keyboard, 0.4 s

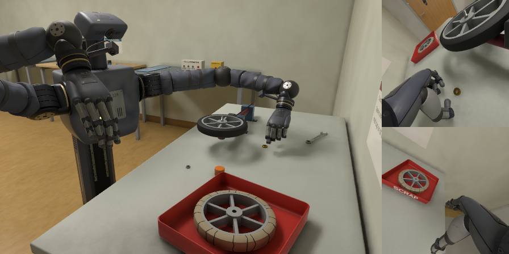R -196 212 547, 0 100 0, 66 0 -75, 96, tips 15 -12 123, 21 106 124, 4 106 125, -13 107 122, -28 104 102. L 310 411 940, -3 100 -4, 54 5 84, 20, tips 17 -23 107, 17 -71 108, 6 -43 74, -10 -40 66, -21 -39 60. Base. Camera 434, 0 35 94, 100 0 0

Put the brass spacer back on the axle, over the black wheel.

L> x3 thumb 0 -1 0 index 0 1 0 middle 0 0 -1 ring -1 0 0 little -1 0 0
